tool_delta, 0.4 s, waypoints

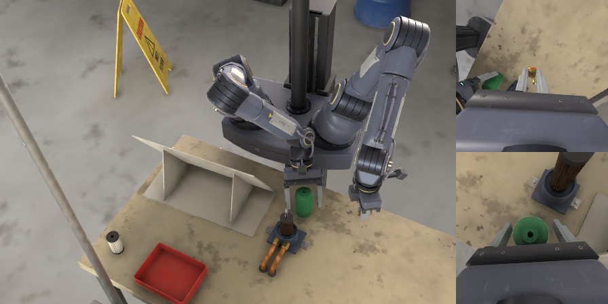R 123 1376 981, 2 85 -53, -100 0 -3, 87. L 271 1233 843, 1 100 0, 8 0 -100, 15. Base. Camera 2247, -6 75 66, 100 9 0

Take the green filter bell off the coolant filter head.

R527501458499500501500 L500500500500500500485 B500500500
